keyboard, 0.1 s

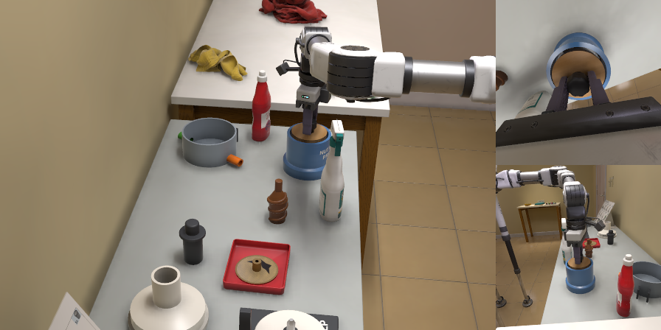R 162 867 1518, 0 100 -1, 35 1 93, 32. Base. Camera 989, 1 54 84, 100 -1 0

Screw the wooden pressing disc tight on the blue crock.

> f2 x32
